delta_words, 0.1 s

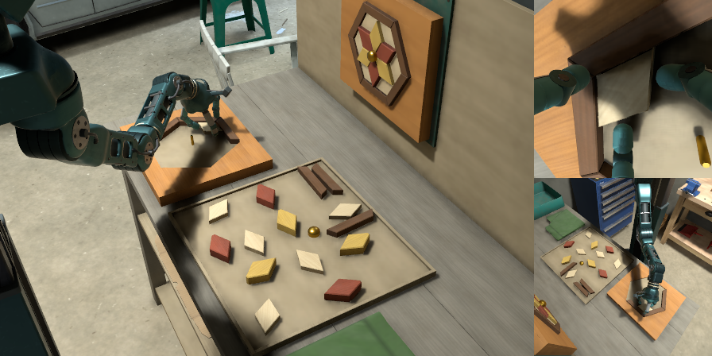R -232 1044 1591, 17 95 26, -53 31 -79, 60, tips 0 -38 152, 33 19 152, -33 19 152. Base. Camera 1098, -4 62 78, 100 6 0

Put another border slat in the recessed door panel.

R right 3 up 23 near 2 tipaway 0 open 25t500486500i512507500m488507500 B500500500
